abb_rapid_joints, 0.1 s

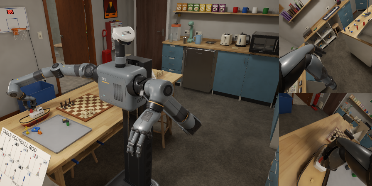R joints 31 85 -56 39 -99 95 -48, 318 -733 117, 1 -3 -100, -98 -17 0, 13, tips 17 31 123, 25 60 124, 6 60 124, -14 43 56. L joints -3 61 43 132 74 -103 20, 418 439 404, 0 0 -100, -100 0 0, 96, tips 17 13 122, 29 -106 123, 6 -107 125, -18 -107 121. Torso joints 715. Base. Camera 938 838 914, -72 -56 -42, -62 79 0
T_ROB_R: MoveAbsJ [31.1,84.9,-56.4,39.4,-99.0,94.6,-47.9], vmax, fine, tool0;
T_ROB_R: g_MoveTo 12.8;
T_ROB_R: Set_thumb [16.8,30.7,123.4];
T_ROB_R: Set_index [24.7,60.3,124.5];
T_ROB_R: Set_middle [5.6,59.7,124.3];
T_ROB_R: Set_ring [-13.5,42.6,56.4];
T_ROB_L: MoveAbsJ [-3.5,61.4,42.7,132.0,73.6,-102.9,20.2], vmax, fine, tool0;
T_ROB_L: g_MoveTo 96.0;
T_ROB_L: Set_thumb [16.9,12.6,122.0];
T_ROB_L: Set_index [29.1,-106.0,123.5];
T_ROB_L: Set_middle [5.6,-106.9,124.6];
T_ROB_L: Set_ring [-18.0,-107.0,121.0];
Set_torso [715.3];
Set_base [0.0,0.0,0.0];

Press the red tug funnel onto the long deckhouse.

T_ROB_R: MoveAbsJ [30.5,85.2,-56.2,39.7,-98.3,94.1,-48.0], vmax, fine, tool0;
T_ROB_R: g_MoveTo 0.0;
T_ROB_R: Set_thumb [20.5,55.3,114.3];
T_ROB_R: Set_index [23.7,47.1,119.5];
T_ROB_R: Set_middle [5.6,48.7,119.2];
T_ROB_R: Set_ring [-13.4,42.4,56.6];
